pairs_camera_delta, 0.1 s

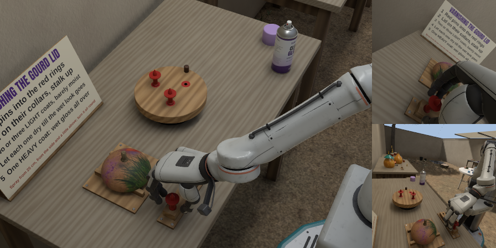R -34 195 1257, -7 63 77, -87 -42 27, 46, tips 21 33 176, 34 100 178, 9 101 178, -14 57 94, -30 55 85. Base. Camera 1920, 0 -67 -74

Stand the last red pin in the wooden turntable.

position x=+0 y=+1 z=+1 rotation rx=+0.0 ry=-0.1 rz=+0.1 grip=-1 thumb thumb_x=+0 thumb_y=+0 thumb_z=+0 ring ring_x=+0 ring_y=+0 ring_z=+0 little little_x=+0 little_y=+0 little_z=+0 | base forward=+0 left=+0 turn_left=+0.0
